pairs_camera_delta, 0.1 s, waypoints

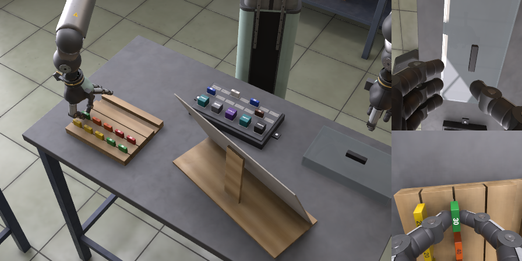R -349 -57 1598, 4 60 80, 55 -68 48, 4, tips 0 -13 144, 23 100 132, 0 8 146, -23 101 130. L 487 -29 1369, 5 61 79, -54 68 -49, 29, tips 0 24 145, 23 -23 147, 0 -23 147, -23 -23 147. Base. Camera 2075, -1 -66 -76

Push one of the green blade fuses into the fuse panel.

R: position x=+0 y=-1 z=-1 rotation rx=+0.1 ry=+0.2 rz=+0.0 grip=-4 thumb thumb_x=+0 thumb_y=+17 thumb_z=-9 index index_x=+0 index_y=-6 index_z=+5 middle middle_x=+0 middle_y=-25 middle_z=-15 ring ring_x=+0 ring_y=-6 ring_z=+5 | L: position x=+1 y=+0 z=+0 rotation rx=+0.1 ry=+0.3 rz=+0.2 grip=+1 thumb thumb_x=+0 thumb_y=+0 thumb_z=+0 index index_x=+0 index_y=+0 index_z=+0 middle middle_x=+0 middle_y=+0 middle_z=+0 ring ring_x=+0 ring_y=+0 ring_z=+0 | base forward=+0 left=+0 turn_left=+0.0
